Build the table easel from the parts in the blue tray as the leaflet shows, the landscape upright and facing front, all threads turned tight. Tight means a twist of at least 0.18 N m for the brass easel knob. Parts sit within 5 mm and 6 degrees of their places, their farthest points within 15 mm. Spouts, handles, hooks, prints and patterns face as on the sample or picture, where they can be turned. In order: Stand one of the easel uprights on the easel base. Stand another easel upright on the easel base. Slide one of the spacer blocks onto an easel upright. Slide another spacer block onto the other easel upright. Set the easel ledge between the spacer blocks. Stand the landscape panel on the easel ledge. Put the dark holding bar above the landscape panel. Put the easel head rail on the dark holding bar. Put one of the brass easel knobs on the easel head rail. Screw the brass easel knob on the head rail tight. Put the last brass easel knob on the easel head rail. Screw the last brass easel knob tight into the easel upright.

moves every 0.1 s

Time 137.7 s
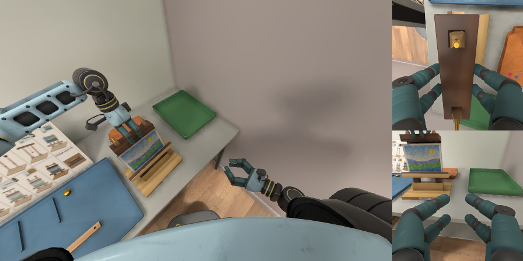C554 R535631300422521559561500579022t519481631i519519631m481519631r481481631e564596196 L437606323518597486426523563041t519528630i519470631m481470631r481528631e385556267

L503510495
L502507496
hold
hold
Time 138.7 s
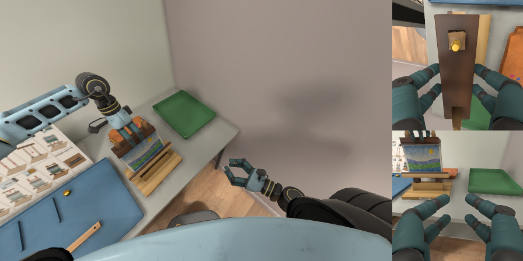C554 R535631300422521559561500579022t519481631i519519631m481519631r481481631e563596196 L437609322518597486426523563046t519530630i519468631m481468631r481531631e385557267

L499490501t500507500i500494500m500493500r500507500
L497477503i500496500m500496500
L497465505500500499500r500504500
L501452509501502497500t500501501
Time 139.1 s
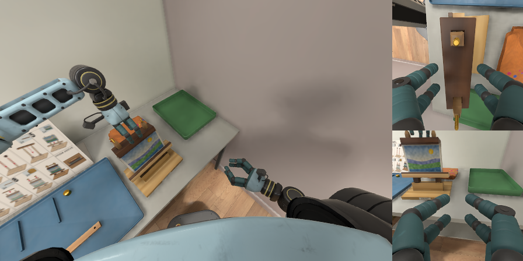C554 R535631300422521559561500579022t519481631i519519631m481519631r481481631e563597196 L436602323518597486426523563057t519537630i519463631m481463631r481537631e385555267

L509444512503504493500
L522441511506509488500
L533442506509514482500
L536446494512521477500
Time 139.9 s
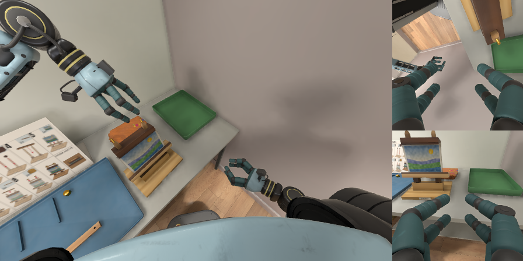C554 R534632300422521559561500579022t519481631i519519631m481519631r481481631e563596196 L452566319554584491475526593058t519537631i519463631m481463631r481537631e383551265

L478493451527535479500
L466509451528531486500
L459524454526527493500
L457539460522522501500
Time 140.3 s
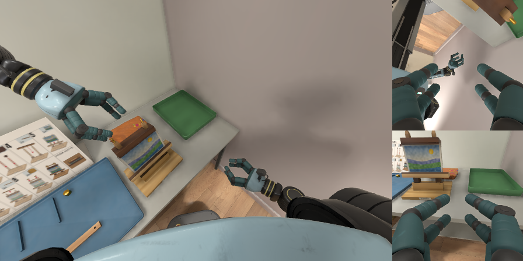C554 R535631300422521559561500579022t519481631i519519631m481519631r481481631e564597196 L442567304567574494515495599058t519537631i519463631m481463631r481537631e374554243

L458549466517518508500
L461557473511513514500
L463561477506509517500
L465563480501503518500
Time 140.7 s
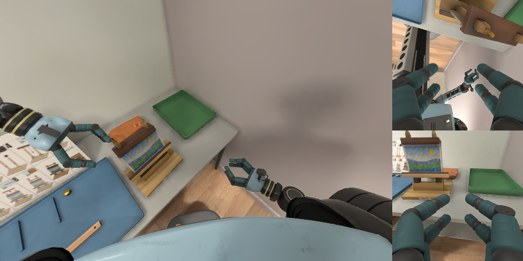C554 R535631301422521559561500579022t519481631i519519631m481519631r481481631e564597196 L427587294556583496534481592058t519537631i519463631m481463631r481537631e372550224

L465563480499498517500
L465563479497492516500
L465562476496487515500
L466560472494482514500e505489479
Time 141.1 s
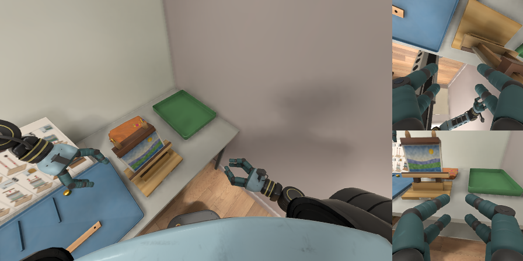C554 R535631301422521559561500579022t519481631i519519631m481519631r481481631e564597196 L414609287540591497530490595058t519537631i519463631m481463631r481537631e373545216

L466557468494477514500e506488479
L466554462493473513500
L466550458493470513500
L468547452493469513500
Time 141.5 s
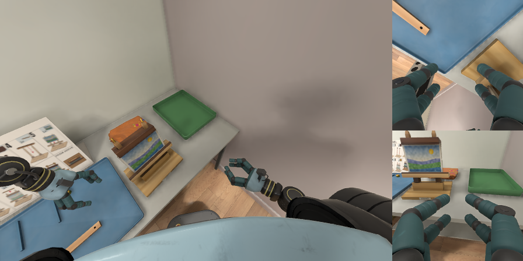C554 R535631301422521559561500579022t519481631i519519631m481519631r481481631e564597196 L401629274527596499500501600058t519537631i519463631m481463631r481537631e375540209

L469544449493467513500
L472542445493466512500
L474539442494465512500
L477537442496466512500
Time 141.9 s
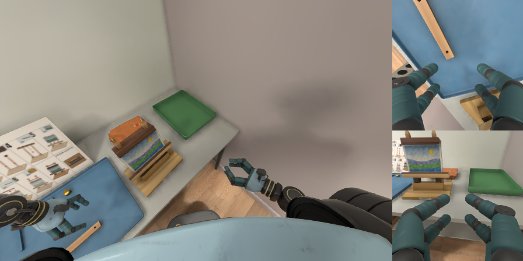C554 R535631301422521559561500579022t519481631i519519631m481519631r481481631e564597196 L390645256513599499460506591058t519537631i519463631m481463631r481537631e378534205

L481534445497468511500e503496494
L487527456499474509500e502501494
L492519469499481506500
L496510483500489504500
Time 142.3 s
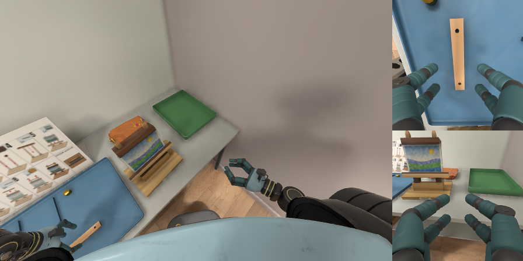C554 R535631301422521559561500579022t519481631i519519631m481519631r481481631e564597197 L384656239502600500431501573058t519537631i519463631m481463631r481537631e379534203

hold
hold
hold
hold
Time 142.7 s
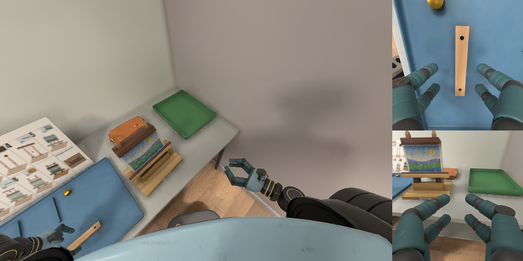C554 R535631301422521559561500579022t519481631i519519631m481519631r481481631e564597197 L384657238500600500428500570058t519537631i519463631m481463631r481537631e379534203

hold
hold
L500500502
hold
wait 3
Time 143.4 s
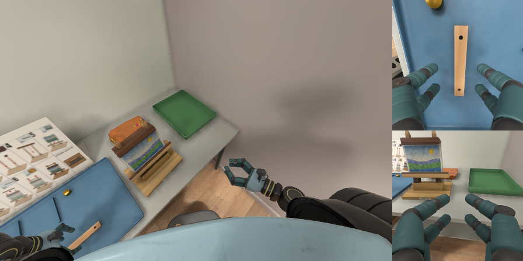C554 R535631301422521559561500579022t519481631i519519631m481519631r481481631e564597196 L383657238500600500428500570058t519537631i519463631m481463631r481537631e378534203

L501501501t500489500i500511500m500511500r500489500
L501504501t500492499i500512499m500512499r500488499
L500508501t500497500i500504500m500504500r500496500
L500511502t500498500i500502500m500502500r500498500
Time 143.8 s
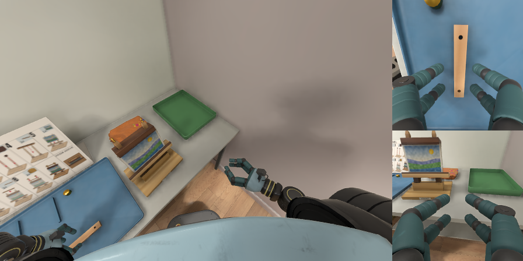C554 R535631301422521559561500579022t519481631i519519631m481519631r481481631e564597197 L383659238500600500428500570042t519530631i519471631m481471631r481529631e378535204

L500513502t500486496i500519495m500519495r500482495
L500515502t500496500i500503500m500503500r500497500
L500515502500501501500t500490497i500515496m500515496r500485496
L500515502t500505502i500493502m500493502r500506502
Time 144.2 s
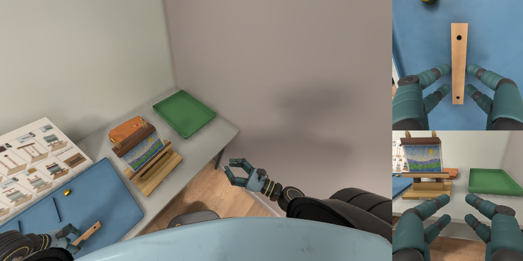C554 R535631301422521559561500579022t519481631i519519631m481519631r481481631e564597196 L383664239500600500429500570021t519520629i519483629m481483629r481518629e376540206

L500514501
L500512501
L500509501
L501506500
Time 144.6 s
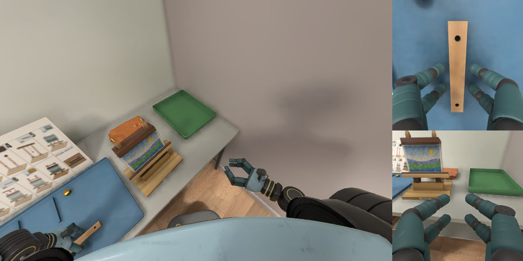C554 R535631301422521559561500579022t519481631i519519631m481519631r481481631e564597196 L383668239500600500429500570035t519526631i519474631m481474631r481525631e375543209

hold
hold
Lr500501500
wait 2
Lt500494500i500505500m500505500r500496500
hold
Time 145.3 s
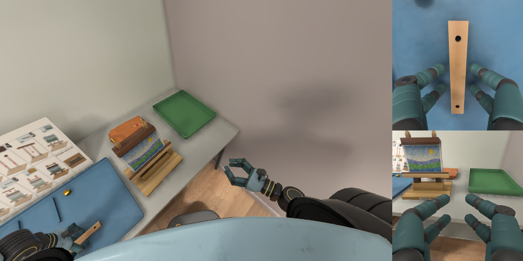C554 R535631301422521559561500579022t519481631i519519631m481519631r481481631e564597196 L383669239500600500429500570034t519525631i519475631m481475631r481525631e375544209

Lt500494500i500505500m500505500r500496500
Lt500494500i500505500m500505500r500496500
Lt500494500i500505500m500505500r500496500
Lt500497500i500505500m500505500r500496500
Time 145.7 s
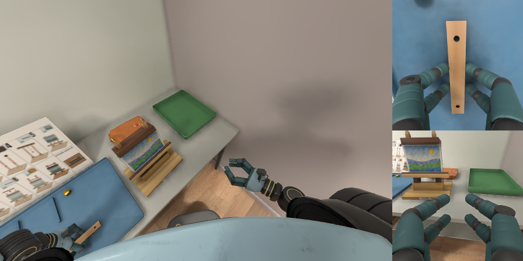C554 R535631301422521559561500579022t519481631i519519631m481519631r481481631e564597196 L383669239500600500429500570022t519518632i519480631m481481631r481520631e375544209

Lt500500499i500500499m500501500r500496500
Lt500496498i500505498m500504498r500497499
Lt500491497i500511496m500510496r500491497
Lt500487496i500517494m500516494r500486495
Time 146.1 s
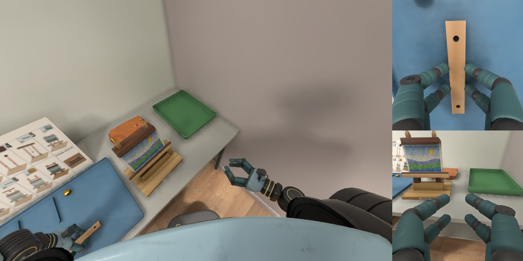C554 R535631301422521559561500579022t519481631i519519631m481519631r481481631e564597196 L383669239500600500429500570020t519517631i519481631m481482631r481519631e375544209

Li500518494m500517494r500485495
hold
hold
L501496500
L501492501
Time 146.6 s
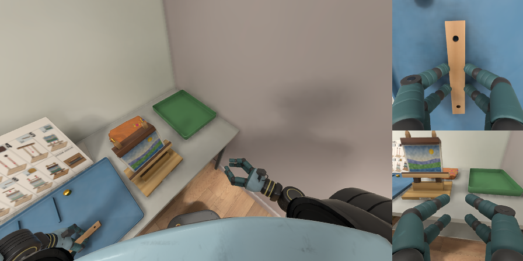C554 R535631301422521559561500579022t519481631i519519631m481519631r481481631e564597196 L383669239500600500429500570019t519516631i519481631m481483631r481518631e375544209

L502484504499500500500
L504479511498502500500
L509476526495505500500
L515477542493508501500
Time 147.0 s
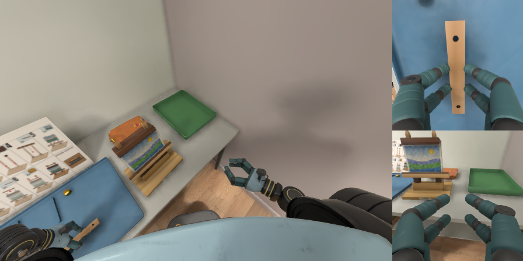C554 R535631301422521560561500579022t519481631i519519631m481519631r481481631e564597197 L384662243499600498430501572019t519516631i519481631m481483631r481518631e375541208

L521478556490512502500
L524476564489514502500
L527469566489516503500
L527461564489518503500
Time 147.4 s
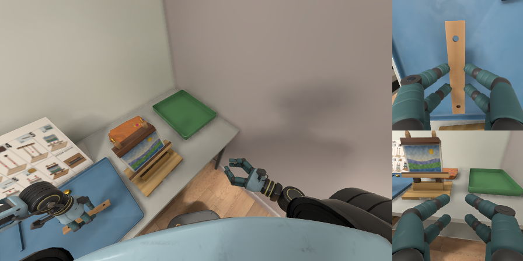C554 R535631301422521560561500579022t519481631i519519631m481519631r481481631e564596196 L391654263496599485442510581019t519516631i519481631m481483631r481518631e373550217

L526453558490520504500
L525448553490522504500
L522444550492525503500
L517443548493529501500e505510545
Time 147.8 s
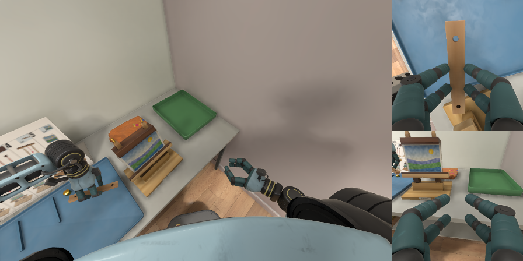C554 R535631301422521560561500579022t519481631i519519631m481519631r481481631e564596196 L400636282487596476465518592019t519516631i519481631m481483631r481518631e373560232

L509450548497536498500e506505538
L502461548500543495500e505498530
L495475548503549491500e504500519
L491483549505552489500e502497512
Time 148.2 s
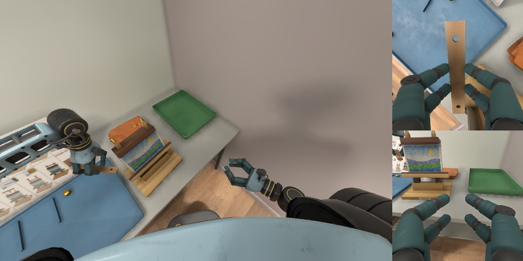C554 R534631301422521560561500579022t519481631i519519631m481519631r481481631e563597196 L401622299481597482513520597019t519516631i519481631m481483631r481518631e374560243

L494479548505555489500
L500469546505556490500
L510455541503558491500r500485494
L519445535502558491500
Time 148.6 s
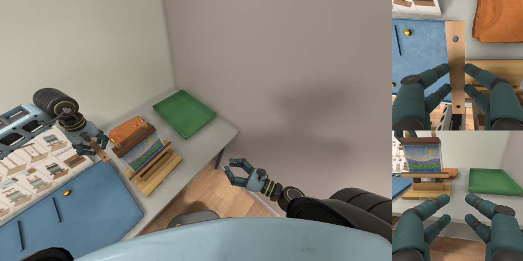C554 R535631301422521560561500579022t519481631i519519631m481519631r481481631e564596196 L401612316488599497573510568019t519516631i519481631m481483631r481518631e376559248

L525441525501558489500
L529443517501557488500
L532452511502555486500
L537463509501554485500
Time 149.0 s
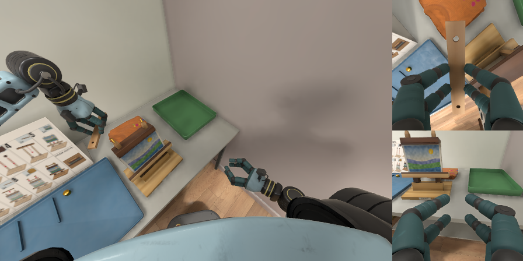C554 R535631301422521559561500579022t519481631i519519631m481519631r481481631e564596196 L411592324503600502600497505019t519516631i519481631m481483631r481518631e378555255

L544476508498552485500
L550488509496549487500
L548499507495540491500e520496532
L541507504495530495500e519493528
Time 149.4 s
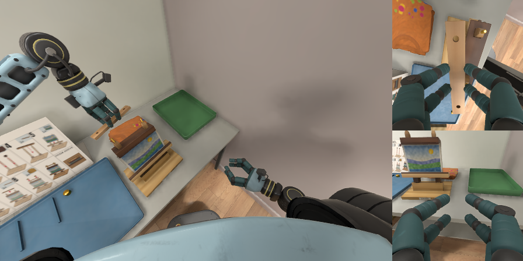C554 R535631300422521560561500579022t519481631i519519631m481519631r481481631e564596196 L427586327517598492584481449019t519516631i519481631m481483631r481518631e384555266

L527511500496517498500
L514511498
L505507498500502500500
hold
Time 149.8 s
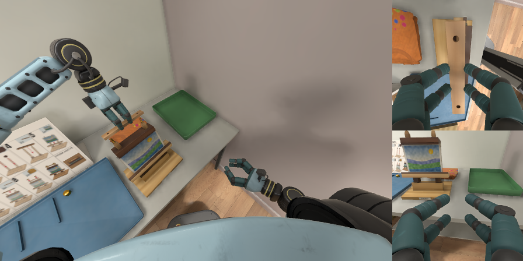C554 R534632300422521559561500579022t519481631i519519631m481519631r481481631e563596196 L434590327517597485575478438019t519516631i519481631m481483631r481518631e387554270

hold
hold
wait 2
L500499498
L500499497
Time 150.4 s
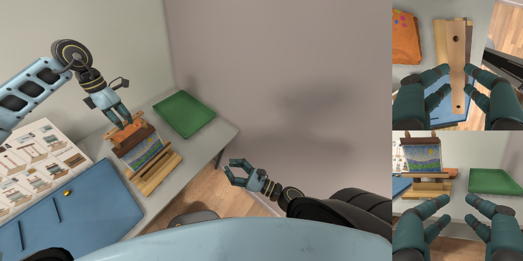C554 R535632300422521559561500579022t519481631i519519631m481519631r481481631e563597196 L434590327517598486575478437019t519516631i519481631m481483631r481518631e387555270

hold
hold
hold
L501500498500501500500
L502501496500502500500
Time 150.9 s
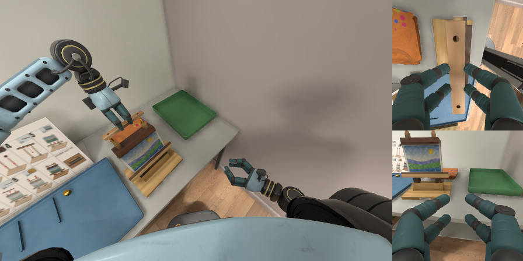C554 R535632300422521559561500579022t519481631i519519631m481519631r481481631e563597196 L434590326517598486575478437019t519516631i519481631m481483631r481518631e387555270

L502502495501503500500
L502502495501503500500
L502501496
hold
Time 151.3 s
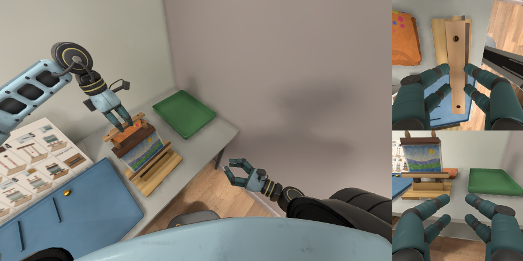C554 R535631300422521559561500579022t519481631i519519631m481519631r481481631e563596196 L434591325517598486572478435019t519516631i519481631m481483631r481518631e387555269

hold
hold
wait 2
L501499499501501500500
L501499498
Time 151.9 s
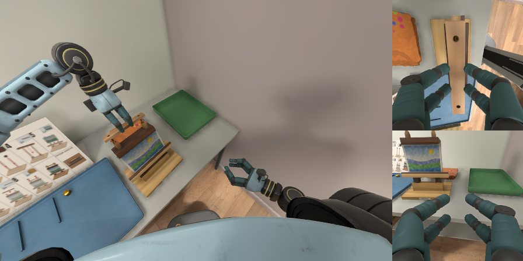C554 R535631300422521559561500579022t519481631i519519631m481519631r481481631e563597196 L435591325517598486572479434019t519516631i519481631m481483631r481518631e386555269

hold
L501500498
L501502498
L501503498
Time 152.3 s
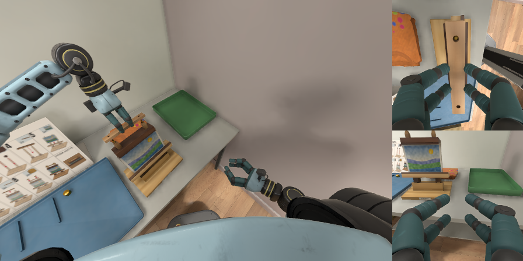C554 R535632300422521559561500579022t519481631i519519631m481519631r481481631e563597196 L435592325516598487572479434019t519516631i519481631m481483631r481518631e386555269

L501504498501500500500
L502504499
L502503499
hold
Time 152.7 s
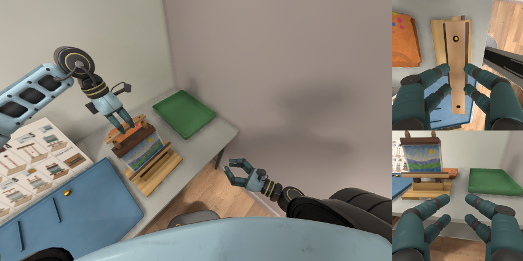C554 R535631300422521559561500579022t519481631i519519631m481519631r481481631e563597196 L435593324517598487572479434019t519516631i519481631m481483631r481518631e386556268

L501501498
hold
hold
L500499499
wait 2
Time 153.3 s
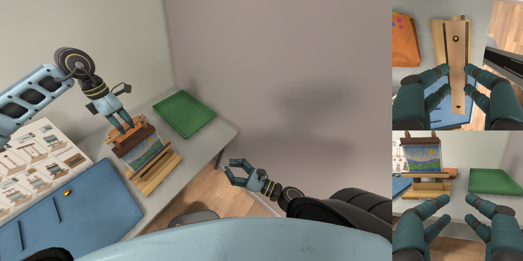C554 R535632300422521559561500579022t519481631i519519631m481519631r481481631e563597196 L435593324517598487572479434019t519516631i519481631m481483631r481518631e386556268

L501500499
L502501499
L502504498
L502506497
L502507497
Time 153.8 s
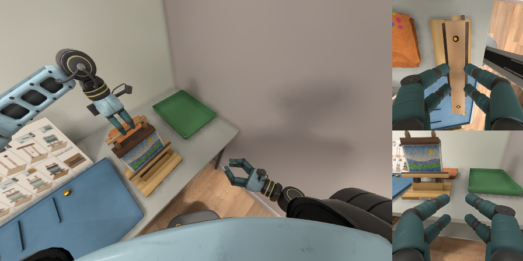C554 R535632300422521559561500579022t519481631i519519631m481519631r481481631e563597196 L435595324516598487572479434019t519516631i519481631m481483631r481518631e386556268

L503507497
L502505498
L502504498
hold
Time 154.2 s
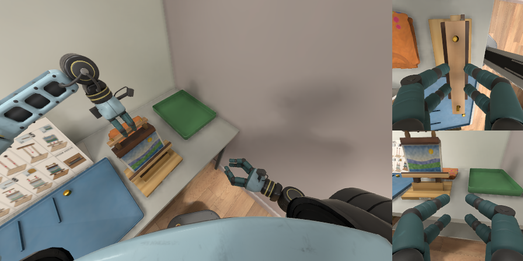C554 R535631300422521559561500579022t519481631i519519631m481519631r481481631e564597196 L436597324517598487572479434019t519516631i519481631m481483631r481518630e386557268

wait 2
L501499499t500492498i500513496m500512496r500488496
Lt500497500i500505499m500504499r500496499
L500498499t500501500i500499500m500499500r500501500
Lt500503500i500497500m500497500r500503500
L500495500t500505500i500495500m500495500r500505500
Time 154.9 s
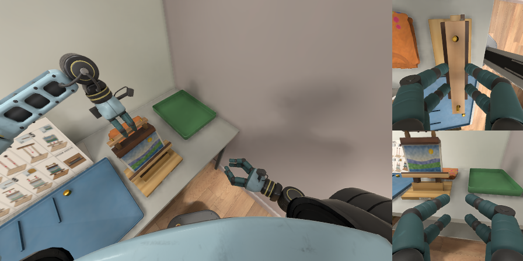C554 R535631300422521559561500579022t519481631i519519631m481519631r481481631e563597196 L436597324517598487572479434023t519518632i519479632m481480631r481520631e386557268

L498490500t500511499i500491499m500491500r500510500
L492481501501498499500t500508499i500495499m500493500r500506500
L482475502503494498500m500496500
L466476501505487497500
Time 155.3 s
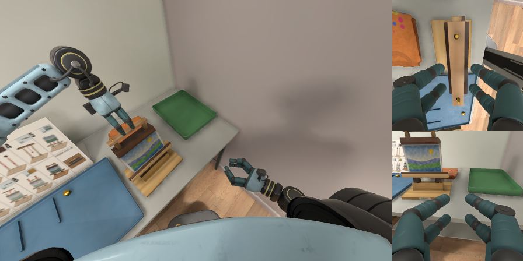C554 R534632300422521559561500579022t519481631i519519631m481519631r481481631e563597196 L433591324518598489573479435038t519527631i519473631m481473631r481527631e385555267

L451485499506480497500
L441504495503474498500
L439523491499471499500
L442540487493470500500
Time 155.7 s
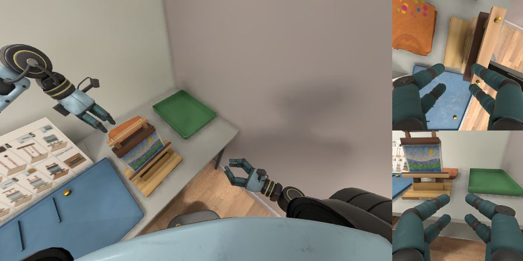C554 R535631301422521559561500579022t519481631i519519631m481519631r481481631e564597196 L415591324523597499588479457038t519528631i519473631m481473631r481527631e378555255

L447550484489470501500
L450555480486470501500
L451556478485470502500
L449555476485469502500
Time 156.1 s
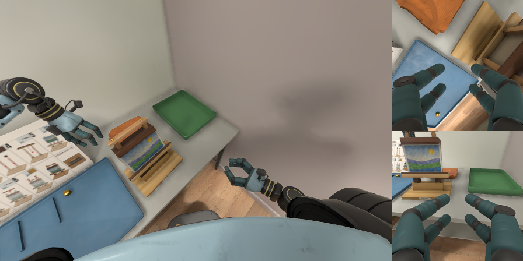C554 R535631301422521559561500579022t519481631i519519631m481519631r481481631e564597196 L396610318524597492597476495038t519528631i519473631m481473631r481527631e375558246

L447553476485468503500
L445551476485467504500
L445549476486466506500
L446548474488466507500
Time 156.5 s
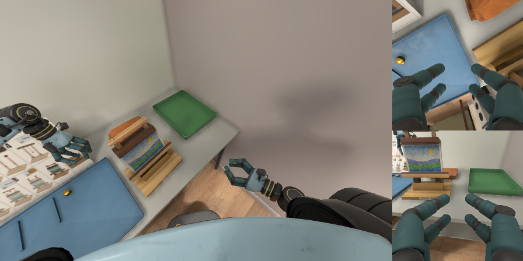C554 R535631301422521559561500579022t519481631i519519631m481519631r481481631e564597196 L377628310526595484591482538038t519528631i519473631m481473631r481527631e375562244

L448548471490466509500
L452548465493467510500
L456546458495469511500
L463540451499471511500
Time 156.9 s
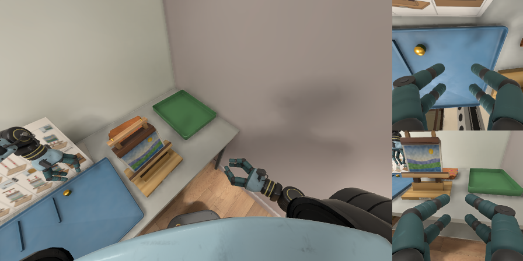C554 R535631300422521559561500579022t519481631i519519631m481519631r481481631e564597196 L359646298522596484569496572038t519528631i519473631m481473631r481527631e375565241

L470532448501474510500
L480521454502480508500
L488512465503486505500
L495505480502492503500
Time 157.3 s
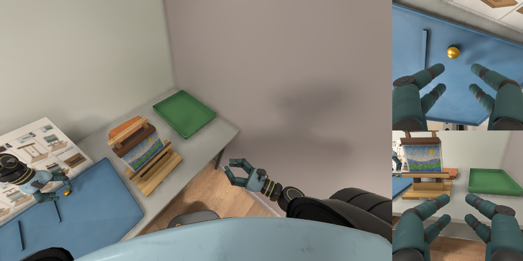C554 R535631301422521559561500579022t519481631i519519631m481519631r481481631e564597197 L350655283516598491548500588038t519528631i519473631m481473631r481527631e373562231

hold
hold
hold
hold
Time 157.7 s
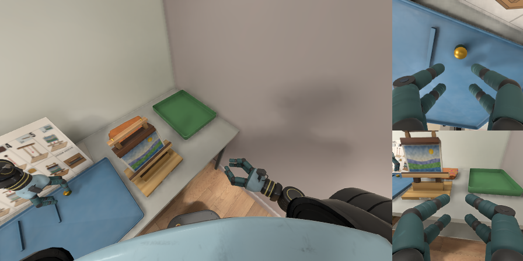C554 R535631301422521559561500579022t519481631i519519631m481519631r481481631e564597196 L349656280516598492545500589038t519528631i519473631m481473631r481527631e373560228

hold
hold
L501499501
hold
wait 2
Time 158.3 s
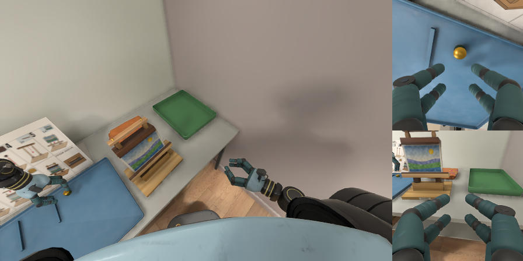C554 R535631301422521559561500579022t519481631i519519631m481519631r481481631e564597196 L349655281516598492545500589038t519528631i519473631m481473631r481527631e373561229

hold
L501503500
L501507500
L501513501
L501518502
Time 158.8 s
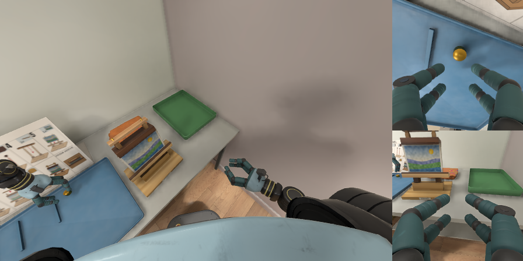C554 R535631301422521559561500579022t519481631i519519631m481519631r481481631e564597196 L349658281516598492545500589038t519528631i519473631m481473631r481527631e373562230

L501521502
L501521502501500501500
L500517501
L501513500
